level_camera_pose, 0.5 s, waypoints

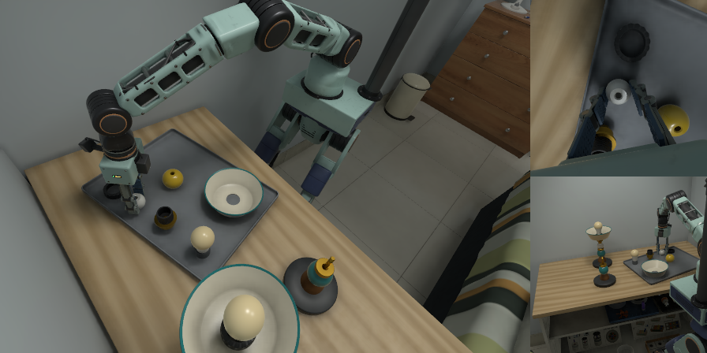R -237 634 418, -1 100 0, -2 0 100, 43. Camera 667, 13 75 65, 99 -17 0
R441659354499600500498500600043

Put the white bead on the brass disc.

R444644353499600500498500600034
